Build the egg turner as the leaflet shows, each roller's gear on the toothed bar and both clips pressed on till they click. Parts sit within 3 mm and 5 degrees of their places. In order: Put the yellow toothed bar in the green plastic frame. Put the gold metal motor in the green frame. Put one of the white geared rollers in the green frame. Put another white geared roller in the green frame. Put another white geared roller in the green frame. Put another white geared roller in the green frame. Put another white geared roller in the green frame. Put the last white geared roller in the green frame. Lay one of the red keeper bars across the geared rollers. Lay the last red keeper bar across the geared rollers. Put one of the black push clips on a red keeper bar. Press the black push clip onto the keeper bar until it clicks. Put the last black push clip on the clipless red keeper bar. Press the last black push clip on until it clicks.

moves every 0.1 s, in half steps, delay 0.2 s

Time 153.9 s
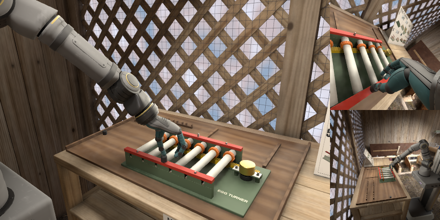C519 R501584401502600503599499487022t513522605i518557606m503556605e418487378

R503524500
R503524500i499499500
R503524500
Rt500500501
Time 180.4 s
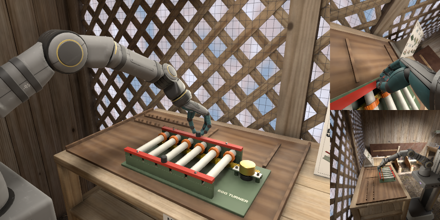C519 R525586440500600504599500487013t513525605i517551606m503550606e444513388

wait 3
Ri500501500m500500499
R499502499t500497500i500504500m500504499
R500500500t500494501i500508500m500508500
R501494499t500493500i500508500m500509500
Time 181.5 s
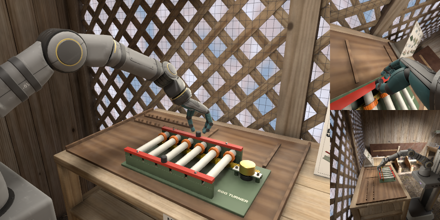C519 R525584440500600505599500487025t513521604i517558605m503558605e444512388

R472386465t500485500i500515500m500515500e460428464
R467382457t500482500i500517500m500517500
R468396458t500481500i500517500m500518500
R474416467t500483499i500515499m500517500
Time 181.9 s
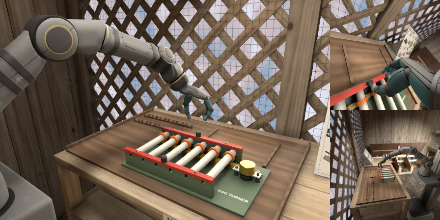C519 R523570437501600505599500488043t513512605i517568606m503568605e440504384

R484442476i500509498
R491464486
R496482493
hold
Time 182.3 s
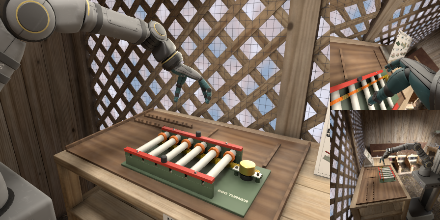C519 R518555431501600505599500487081t513491604i518587605m503588606e434494377

hold
hold
hold
hold
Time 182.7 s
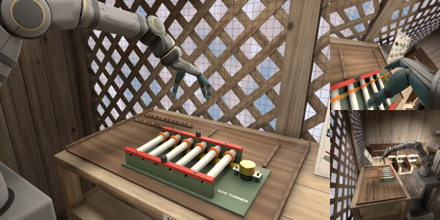C519 R517552430500600505599500487081t513490603i517586605m503590606e433493377

hold
hold
hold
hold
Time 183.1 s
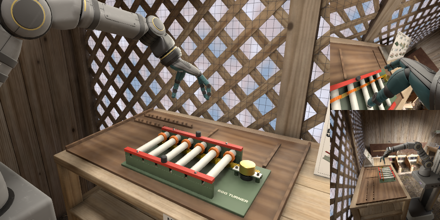C519 R517552430500600505599500487081t513490603i517586605m503590606e433493377

hold
hold
hold
hold
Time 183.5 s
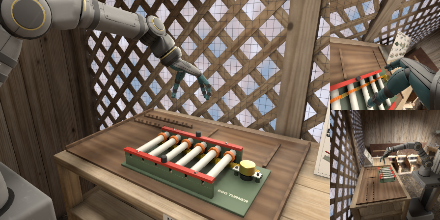C519 R517552430500600505599500487081t513490603i517586605m503590606e433493377

done
